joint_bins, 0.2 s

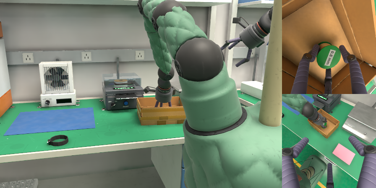R joints 3 -30 32 131 53 16 55, 413 -136 347, 61 44 -66, 78 -48 40, 102. L joints -4 53 9 95 -95 16 -8, 632 83 38, 41 -7 -91, 90 -15 41, 58. Torso joints 270. Camera -550 461 463, 94 -21 -26, -22 -98 0

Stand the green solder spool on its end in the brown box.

128 128 128 128 128 128 128 255 128 128 128 128 128 128 128 188 128
